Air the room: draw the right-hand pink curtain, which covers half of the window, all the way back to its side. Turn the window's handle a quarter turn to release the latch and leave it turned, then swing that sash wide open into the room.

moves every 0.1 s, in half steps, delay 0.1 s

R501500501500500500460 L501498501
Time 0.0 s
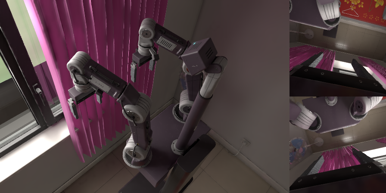C552 R519710448500600500427500431110e573674438 L460709394500600500427500431110e512673374

R486504498502498504460 L498502490497502500500
R463510493507496510460 L490508472493504502500
R434518488512494517460 L481514455490506502500
R412526483516492523460 L477516446487506502500
R397530481519492529460 L472520436486508503500
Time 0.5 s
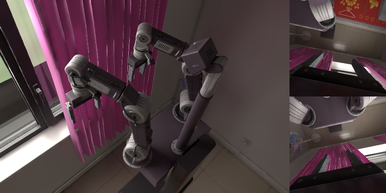C552 R509713447491599506430498429050e572674437 L458712388499600495425496434110e512673373

R393528480521492530465 L468522429483510503500
R393528480521490530500 L466520428480512504500
R393528480520490532500 L463520428479514505500
R395526481521490533500 L459522429479514505500
R396524483521490533500 L458522431478514506500
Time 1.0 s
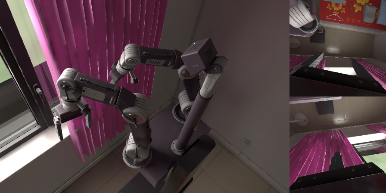C552 R480721441465591523437495423000e566675433 L448718368495598480419484444110e511673372

R396524483520488532500 L456520432478516506500
R395524481521488530500 L455518437476518505500
R395524481522490532500 L454518441476518505500
R396524480521490533500 L453518445476518508500
R396522480521488533500 L454516452479520508500
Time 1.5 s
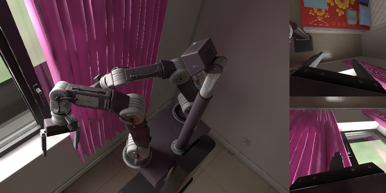C552 R452728435440572535445495416000e556679428 L436724350487592462412471461110e507673372

R397522478521488533500 L456514459479520508500
R400522478520490532500 L459512468480518506500
R400522478521490530500 L462510476482516505500
R407518479518490528500 L468508481485514505500
R420516483515490525500 L474508487487512505500
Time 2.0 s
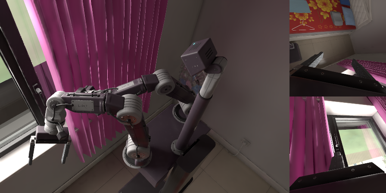C552 R425735429421547539454498411000e540690422 L424728340476583450409462481110e505674372

R440510488512492519500 L481504491490510505500
R459506492510496515500 L486502495493508504500
R479502497506498511500 L491500497494506503500
R493500499
hold
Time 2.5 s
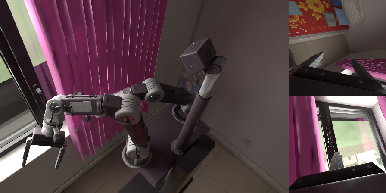C552 R412738426414533539458500409000e531702418 L419729338470579446409459491110e504674372

R503496503
hold
hold
L504498501
R506498503 L507496501
hold
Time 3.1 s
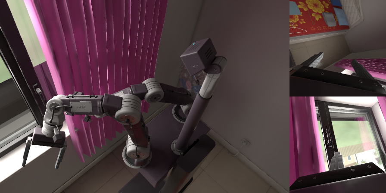C552 R412737426414532539459500409000e530702418 L419729338470579446409459491110e504674372

R506496503
hold
hold
R485498516 L487502496494506503460
R467500530 L473506491487514505460
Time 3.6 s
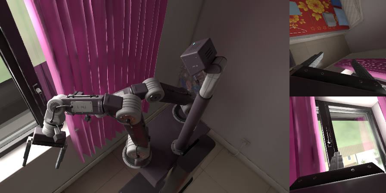C552 R412737426414532539459500409000e531702418 L419729338469578446409458492110e504674372

R455502540 L459512492482520508460
R454500544 L449514496478524509463
R469498553500504500500 L446514505476526511500
R494498560499512499500 L451512512475528512500
R526496557499518499500 L454512520476530514500
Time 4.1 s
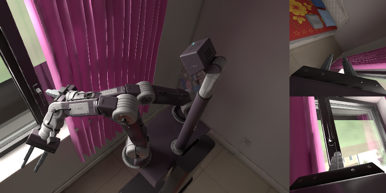C552 R401737438415533541456500410000e523713422 L406733337453565440414453518038e502674372

R551496553499522499500 L457514526476530514500
R566496553499524499500 L459516533479530513500
R570498560497526497500 L462516541479530513500
R578498569496530496500 L465518549479530513500
R584498578496534496500 L467520556478530515500
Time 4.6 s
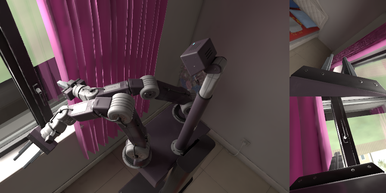C552 R414737453426536557438499421000e527705425 L394738345431546445428451550038e498675374

R586498580496534496500 L470522562479530516500
R589500580497534497500 L471524569479530516500
R591500579497534497500 L477526574479530516500
R589500577497532494500 L483528580482530516500
R589498577497528494500 L488530584482530516500
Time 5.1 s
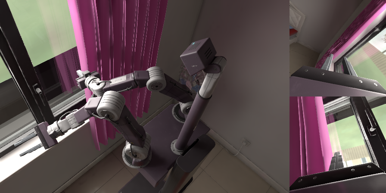C552 R436737474447540575418499443000e534695430 L386745363413525459451455575038e488679379

R588498576497526497500 L492534588481530518500
R588498576499522499500 L496536592482528519500
R586498575499518499500 L501540596482528519500
R586498575499516499500 L506542599481528521500
R583498575499514499500 L511546600481528521500
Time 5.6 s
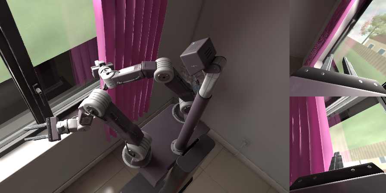C552 R458737495464543583408499460000e542687436 L383756387402505480480464591038e473691390

R583498575499512499500 L514548600482528519500
R585498573500510500500 L518550598484526520500
R585498573500510500500 L522552597484524520500
R583498572500508500500 L526552595485522519500
R580498572500508500500 L529554592485522519500
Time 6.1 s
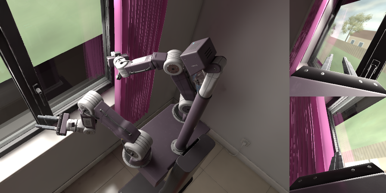C552 R480737515471543585405499469000e554680443 L387770414401486504507478597038e462714405

R579498568500508500500 L532556592485522519500
R570498560501508499500 L533556588486520517500
R558498549501506499500 L533552582488518516500
R544498538500504500500 L528546570489514515500
R532498524500504500500 L525538556491512513500
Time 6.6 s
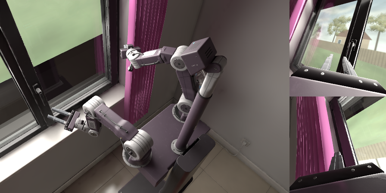C552 R498737533476543587404500474000e564677447 L395786440408470524527494596038e463743418

R517498511 L521530545493510510500
L517524535495508506500
L511514518497506503500
hold
L501498499
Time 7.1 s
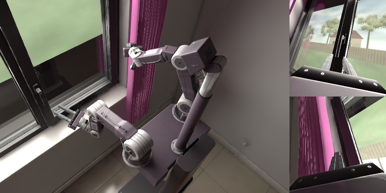C552 R500737534477543587403500475000e564677447 L398792447411466531533500594038e466752420

hold
R503498500
hold
hold
L501498496
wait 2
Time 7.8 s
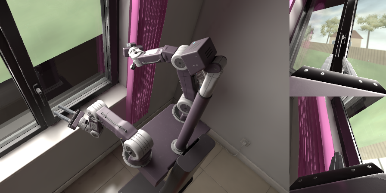C552 R500737534477543587403500475000e564677447 L398792447411467531533500594038e465752420

hold
R506500500
R509500503
R510498507
R512498508
R512498508
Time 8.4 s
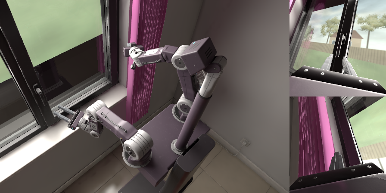C552 R501737535477543587403500475000e565677448 L398792447411466531533500594038e465752420

R512498508
R513498507
R514498508
R517498511
R520498513
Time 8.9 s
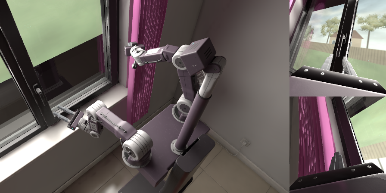C552 R502737536477543587403500474000e566676448 L397792447411467531533500594038e465752420

R509498503500502500500
hold
hold
hold
hold
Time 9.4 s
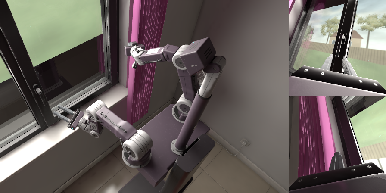C552 R502737536476544587404500474000e566676448 L398792447411467531533500594038e465752420

hold
R521496489497504500500 L493492504
R533492473493508502500 L479488511
R548490457487510502500 L465482514
R556488446483512501500 L455478516
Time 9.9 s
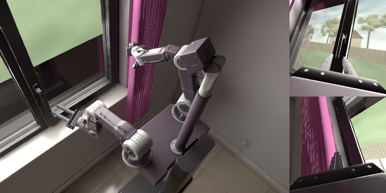C552 R505736534478546586403499476000e568675446 L395791448411466531533500594038e465751419

R567484448480514501500 L451478515
R578484458476516499540 L452480516
R584486474473516500540 L459484514499498499500
R590488488473518500540 L469486512
R591488500475518501540 L479490511
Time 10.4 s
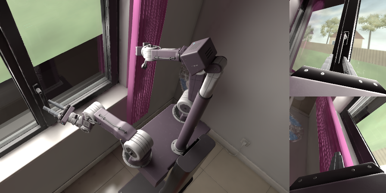C552 R523733523488561578401495488009e583672437 L382786452411466530532500595038e462750416

R589488504475518501540 L486492506500500500462
R579488503477516501540
R567488502482512499533
R554490501484510499500
R543492501489508500500 L500498497
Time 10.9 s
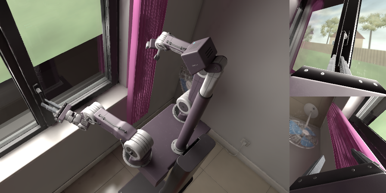C552 R545730524498577564400494504110e589673432 L379785454411466530532500595017e462751416

R525494499494506500500
hold
hold
hold
hold
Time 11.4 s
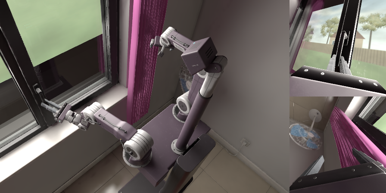C552 R550729524500579561401493508110e588673432 L379785454411466530532500595017e462751416

hold
R500500494
R501500493
hold
hold
hold
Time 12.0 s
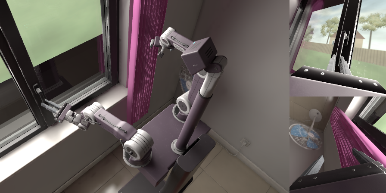C552 R550729524500579561401494508110e589673432 L379785454411466530532500595017e462751416

R513496498496502499500 L504498501504500493500
R525494499493504499500 L510498507511500485500
R541492500489508500500 L519498515519502479500
R554492501487510502500 L528496523526502475500
R567492505485510502500 L537492531529502472500
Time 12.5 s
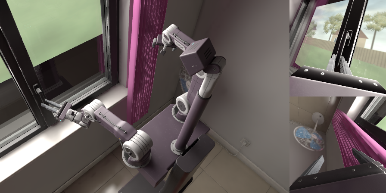C552 R555727523503583555401495513110e588672432 L379785454407475526530486594020e464744419

R577494509483512501500 L544490541530504473500
R584494510482514502500 L548484545530504473500
R585494505482514502500 L548480548529504475500
R582494503483514501500 L546476545529504475500
R578494499486512501500 L541472541530506476500
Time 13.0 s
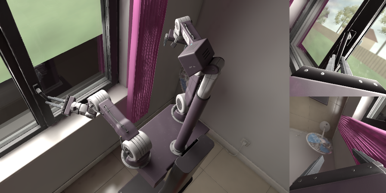C552 R572725523506591542403496524110e586672435 L385784459402493521522460589020e471733424

R576494494487512499500 L537470537529506478500
R575494490487512499500 L535468533530504479500
R573494489489512500500 L535464533532504478500
R575496487489514500500 L535460533532504478500
R576498483490514502500 L534456531532502478500
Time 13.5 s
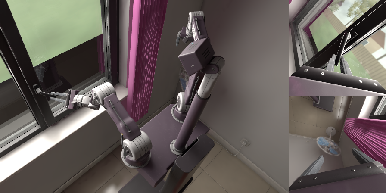C552 R591723520510595529407499536110e586673439 L391780465403513522508435575020e478716424

R576500480492512500500 L531454529530502479500
R575500475494512500500 L529452527530502479500
R573500472494512500500 L526450525530502479500
R570500469494510500500 L523448522532500478500
R568502468497510500500 L522446520532500478500
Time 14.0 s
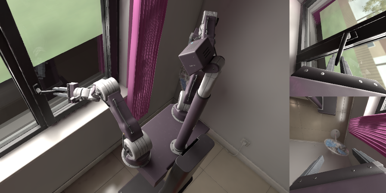C552 R607723514511597523411500545110e587672439 L395775468408529527492421561019e482706420

R567502466497512500500 L519444518532500478500
R565504465497512500500 L516444515530500479500
R563504468497510500500 L513444512530498479500
R557502471497508500500 L510442510530498479500
R551502474497508500500 L510434507529496483500
